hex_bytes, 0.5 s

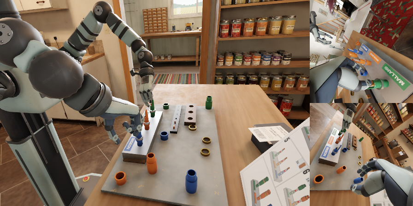R -87 241 322, -1 100 2, 74 0 67, 31, tips 12 18 104, 20 61 105, 5 62 105, -9 34 55. L -52 339 676, 21 98 -3, 22 -1 98, 13, tips 13 -21 105, 13 -57 106, 5 -36 62, -8 -34 55. Base. Camera 460, -3 45 89, 100 8 0

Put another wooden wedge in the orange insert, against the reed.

8057FC7F98008008009CA8008008008008008008008008008008008004897F662A800800800F317F37FD8008087EA8038018018098007FF802800800800
